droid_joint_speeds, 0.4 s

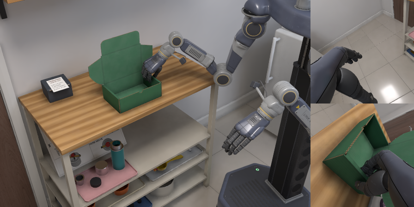R joints 40 27 -11 99 18 -86 -45, 502 -414 60, 9 -33 -94, 96 26 0, 5, tips 15 34 125, 21 54 126, 4 55 125, -12 54 121, -28 52 109. L joints 65 38 -60 128 36 -98 36, 429 221 136, 7 -22 -97, -99 -15 -3, 96, tips 15 12 123, 21 -106 124, 4 -106 125, -13 -107 122, -28 -104 102. Torso joints 577. Base. Camera 1066 1001 994, -31 -75 -58, -92 40 -2

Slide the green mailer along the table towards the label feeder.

[-0.19, 0.26, -0.06, -0.38, -0.05, 0.17, 0.14, 1.00, 0.000, 0.000, 0.000, 0.000, 0.000, 0.000, 0.000, 0.000, 0.000, 0.000, 0.000, 0.000, 0.000, 0.000, 0.000, 0.00, 0.00, 0.00, 0.00, 0.00, 0.00, 0.00, 0.00, 0.000, 0.000, 0.000, 0.000, 0.000, 0.000, 0.000, 0.000, 0.000, 0.000, 0.000, 0.000, 0.000, 0.000, 0.000, 0.000, 0.000, 0.000, 0.000]
